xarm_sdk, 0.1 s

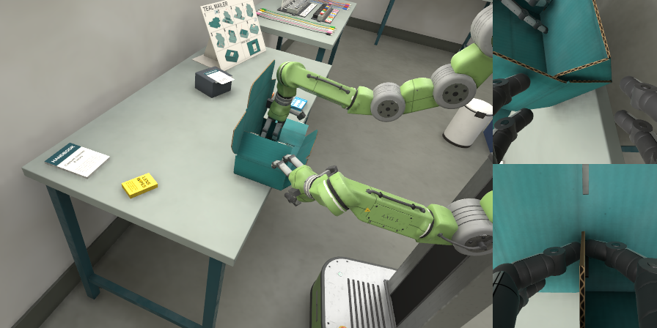R 577 -272 818, 7 -8 -99, 22 97 -7, 0, tips 18 1 139, 18 15 144, -18 75 147, -18 -38 146. L 513 33 884, 37 -72 -58, -57 31 -76, 80, tips 18 48 147, 18 -48 146, -18 -49 146, -18 48 147. Base. Camera 597 739 1506, 4 -76 -65, -98 -17 13
right.set_servo_cartesian([576.6, -272.3, 818.1, -176.2, 5.0, 167.5])
right.set_gripper_position(0)
right.move_thumb(18.2, 0.8, 139.2)
right.move_index(18.4, 14.6, 144.1)
right.move_middle(-18.4, 75.3, 147.3)
right.move_ring(-18.4, -37.6, 146.2)
left.set_servo_cartesian([513.0, 32.6, 884.2, -127.6, -17.2, -139.8])
left.set_gripper_position(540)
left.move_thumb(18.5, 47.9, 146.6)
left.move_index(18.4, -48.2, 146.4)
left.move_middle(-18.4, -48.7, 146.2)
left.move_ring(-18.4, 48.0, 146.7)
base.move(0.0, 0.0, 0.0)

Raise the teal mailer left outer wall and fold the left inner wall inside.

right.set_servo_cartesian([570.2, -270.1, 797.1, -172.2, 3.0, 167.6])
right.move_thumb(18.3, 10.1, 132.9)
right.move_index(18.4, 0.3, 139.2)
right.move_middle(-18.4, 71.5, 148.5)
right.move_ring(-18.4, -38.1, 146.5)
left.set_servo_cartesian([509.3, 12.2, 880.6, -128.8, -16.7, -137.7])
left.set_gripper_position(546)
left.move_thumb(18.5, 47.8, 146.5)
left.move_index(18.4, -48.5, 146.6)
left.move_middle(-18.4, -48.9, 146.2)
left.move_ring(-18.4, 47.5, 146.7)
base.move(-0.1, -0.1, 0.0)
